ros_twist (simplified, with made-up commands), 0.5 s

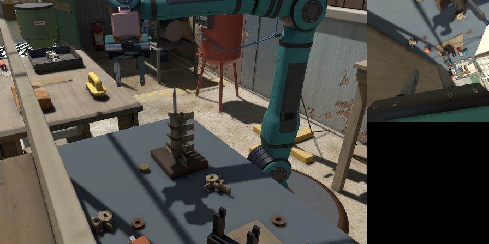R 606 68 301, 18 69 -70, -97 25 0, 48. Camera 794 828 579, -36 -81 -46, -91 40 0

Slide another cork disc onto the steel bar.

twist: {linear: {x: 0.061, y: 0.155, z: -0.134}, angular: {x: 0.06, y: -0.03, z: -0.64}}
gripper: {position: 0.048}
